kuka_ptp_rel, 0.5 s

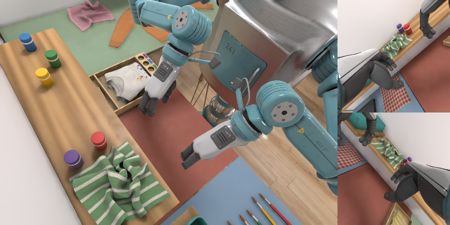R joints 89 11 -66 98 50 -100 64, 506 16 385, 2 0 -100, 98 19 2, 43, tips 15 18 124, 21 75 125, 4 76 125. L joints 81 46 -54 115 61 -92 55, 507 184 385, 1 -9 -100, -100 8 -2, 45, tips 15 -17 125, 21 -76 125, 4 -76 125. Torso joints 351. Base. Camera 715 248 866, -39 -35 -85, -79 61 11

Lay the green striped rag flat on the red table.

R: PTP_REL {A1 5.88, A2 -6.07, A3 -1.72, A4 -16.50, A5 2.53, A6 6.76, A7 -6.83}
R: GRIP(43.0)
L: PTP_REL {A1 3.52, A2 -3.10, A3 0.36, A4 -11.63, A5 0.89, A6 1.38, A7 -7.96}
L: GRIP(44.2)
